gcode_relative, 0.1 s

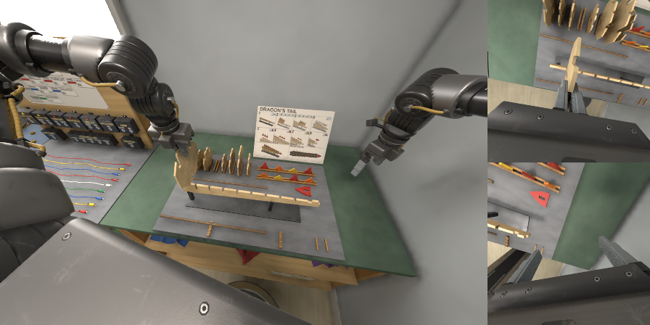R 639 -259 285, 0 0 -100, 71 -70 0, 110. L 426 358 344, 16 3 -99, 20 -98 0, 6. Base. Camera 123 27 729, 63 23 -74, 34 -94 0

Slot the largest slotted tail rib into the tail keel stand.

T2 G91 G1 X0.2 Y0.1 Z-1.6 A0.0 B0.0 C0.0 S0.4
